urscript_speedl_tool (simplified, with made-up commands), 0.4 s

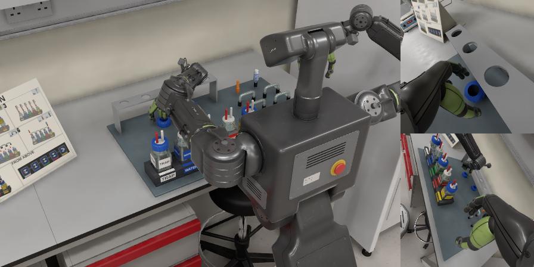R 366 755 1323, -1 100 0, -96 -1 26, 60, tips 14 9 124, 23 84 126, 7 85 125, -10 41 66, -21 39 60. L -147 984 1427, -10 97 24, 93 1 36, 79, tips 15 1 124, 24 -94 126, 7 -94 125, -10 -40 66, -21 -40 59. Base. Camera 1038, -1 60 80, 100 2 0

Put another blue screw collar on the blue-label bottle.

right: speedl(in_tool([0.000, 0.000, 0.000, 0.00, 0.00, 0.00]), a=5)
right: rq_move(96)
right: set_thumb([0.000, 0.000, 0.000])
right: set_index([0.000, 0.000, 0.000])
right: set_middle([0.000, 0.000, 0.000])
right: set_ring([0.000, 0.000, 0.000])
right: set_little([0.000, 0.000, 0.000])
left: speedl(in_tool([-0.005, -0.010, 0.052, 0.00, 0.00, 0.00]), a=5)
left: rq_move(71)
left: set_thumb([0.000, -0.012, 0.000])
left: set_index([0.000, 0.010, 0.000])
left: set_middle([0.000, 0.015, 0.000])
left: set_ring([0.000, 0.000, 0.000])
left: set_little([0.000, 0.000, 0.000])
set_base([0.000, 0.000, 0.000])
